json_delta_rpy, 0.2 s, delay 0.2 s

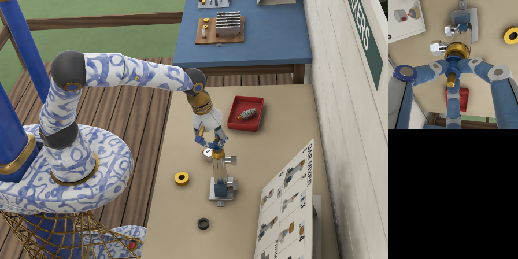R 513 118 234, 17 7 -98, -86 50 -11, 16, tips 0 -15 146, 14 7 145, -14 9 146. Base. Camera 800 -828 1227, -26 68 -68, 96 25 -11

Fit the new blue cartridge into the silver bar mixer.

{"arm": {"position": {"x": -0.7, "y": 0.5, "z": -4.6}, "grip": 0.01, "index": {"index_x": 0.1, "index_y": 0.7, "index_z": 1.0}, "middle": {"middle_x": -1.0, "middle_y": -0.4, "middle_z": 0.0}}}
